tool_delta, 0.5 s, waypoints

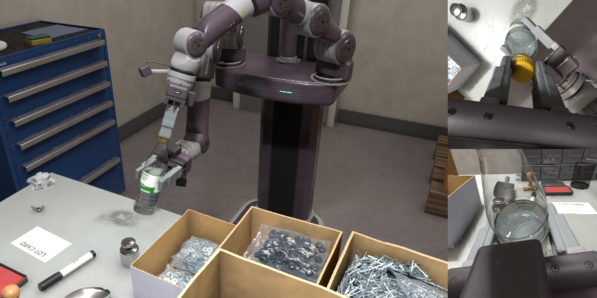R -185 561 904, -47 1 -89, -87 -17 46, 59. L -144 449 944, -29 93 -23, -8 22 97, 30. Camera 670, 0 47 88, 100 0 0

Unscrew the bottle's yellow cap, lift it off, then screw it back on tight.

R501500500500500500496 L500500496499500498492
